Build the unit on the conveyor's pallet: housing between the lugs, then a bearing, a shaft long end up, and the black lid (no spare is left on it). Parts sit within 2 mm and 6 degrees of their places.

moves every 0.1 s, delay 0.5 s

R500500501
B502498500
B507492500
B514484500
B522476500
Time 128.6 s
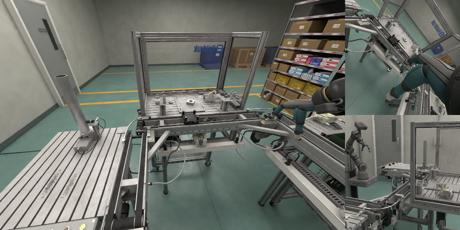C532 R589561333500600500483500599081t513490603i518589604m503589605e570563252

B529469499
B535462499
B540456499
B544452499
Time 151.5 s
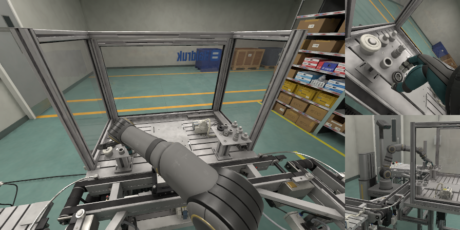C533 R455612352500600500484500599041t512513604i520566605m505566605e520558274

Rt500505500m500495500
Rt500504500i500495500m500495500
Rt500504500i500495500m500495500
Rt500504500i500495500m500495500
Rt500499500i500495500m501500500
Rt500503499i500499499m500499499
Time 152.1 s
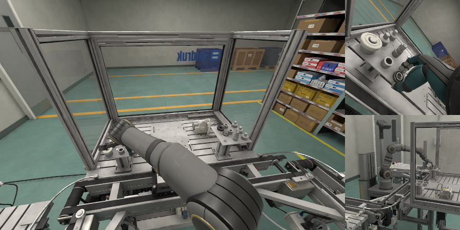C533 R455613352500600500484500599036t513515604i520564605m505564605e519558274

Rt501508499i500498499m500497499
Rt501511498i500497499m500495499
Rt501508499m500496499
Rt501508499m500495499
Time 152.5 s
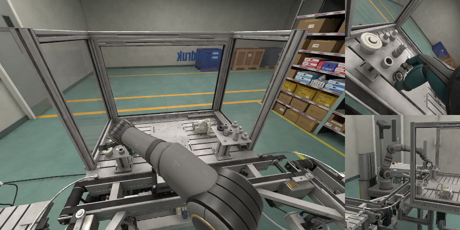C533 R455613352500600500484500599028t513518605i520559606m505559606e519558274

Ri499496499
R501497500
R501492500
R502485500t501509498
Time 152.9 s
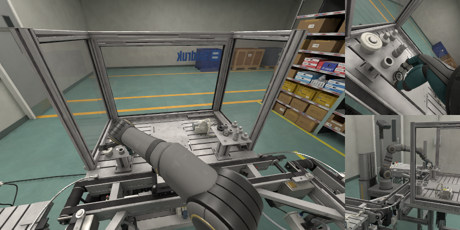C533 R455613352500600500484500599027t513519604i520558605m505558605e519558274

R505479499
R514480493m500495498
R527486485i500495499
R541495477
R551504471
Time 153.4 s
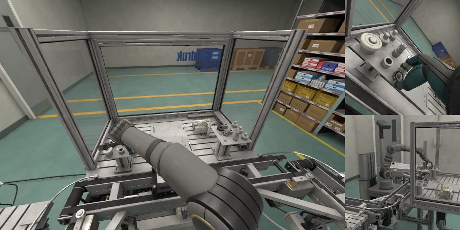C533 R455612352500600500484500599026t513519605i520558605m505558605e520558274

R556511468499501500500
R558517467499501500500e561504474
R557522468
R554527470
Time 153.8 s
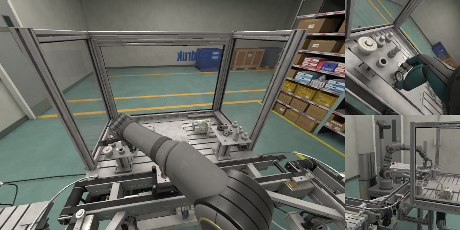C533 R459606350500600500484500599026t513519605i520558605m505558605e524557272

R544529476
R531529483
R517523491
R508516496
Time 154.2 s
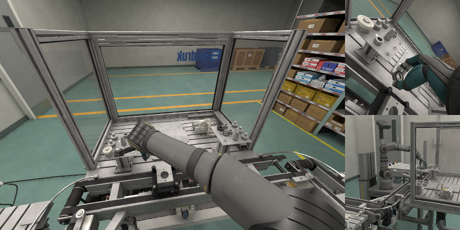C533 R475609341500600500485500599026t513519605i521557605m506558605e541556263

R503509499
hold
hold
hold
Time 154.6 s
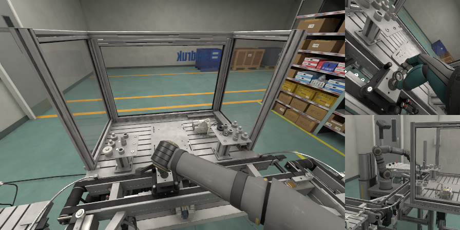C531 R489611335499600500485500599026t513519605i521557605m506558605e555553259

hold
R500501502
R500502503
R501503503
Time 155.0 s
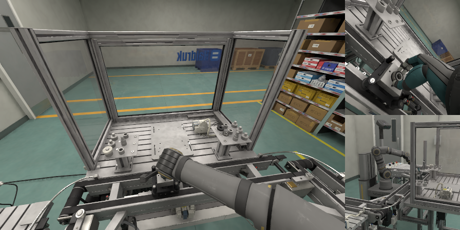C531 R491615334500600500485500599026t513519605i521557605m506558605e556554258

R501504502
hold
hold
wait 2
Rt500505499i499498500m500498500
